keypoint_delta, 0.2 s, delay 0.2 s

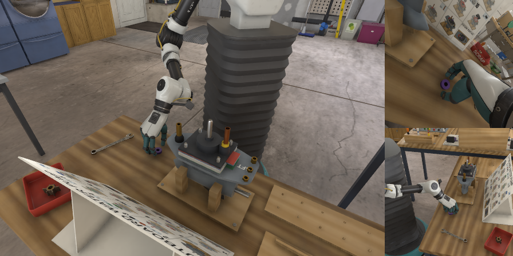R -123 540 586, 0 100 0, -54 0 -84, 42, tips 15 18 125, 24 75 126, 6 75 125, -10 40 66, -21 39 59. Base. Camera 562, 1 61 79, 100 -1 0

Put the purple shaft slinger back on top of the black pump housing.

R500508500494500491506500510t500506500i500494500m500495500l500500500 B500500500
